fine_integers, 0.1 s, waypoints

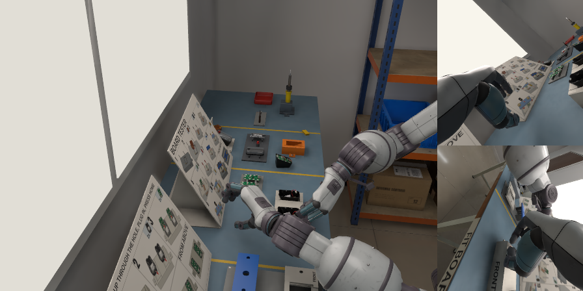R 642 55 842, 64 -8 -76, 23 97 10, 2, tips 24 42 132, 27 75 135, 9 54 92. L 829 119 889, 59 -40 -70, -40 61 -68, 57, tips 21 -19 153, 30 -97 155, 5 -97 154. Base. Camera 709 1095 1660, 15 -86 -49, -99 -17 0
64155,5501,84165,3251,24170,149,200,2433,4183,13239,2694,7489,13452,866,5357,9174,82942,11950,88886,-8684,23899,-8610,5712,2119,-1932,15312,2999,-9705,15468,546,-9663,15427,0,0,0

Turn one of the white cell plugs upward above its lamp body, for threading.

64127,5492,84190,3081,24174,115,57,2423,4593,13319,2682,7169,13584,853,5387,9259,82857,11983,88870,-8684,23898,-8613,5715,2123,-1942,15314,3000,-9687,15467,550,-9691,15493,-24,44,2
